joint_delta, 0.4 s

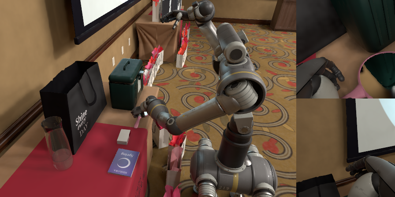R joints 144 53 -69 130 -108 98 -55, 493 -131 1385, 63 48 -61, 73 -64 25, 81, tips 13 -10 103, 18 89 104, 3 90 105, -11 90 102, -24 88 86. L joints 65 6 -74 71 18 -60 74, 655 -103 764, 0 -21 -98, -100 1 0, 21, tips 13 -16 91, 14 -63 91, 5 -37 63, -8 -34 56, -18 -32 50. Torso joints 214. Camera 373 1035 1669, 16 -82 -54, -98 -19 1

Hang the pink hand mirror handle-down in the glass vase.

L489481482448482539519494t501497499i501508500m500500500r500500500l500500500
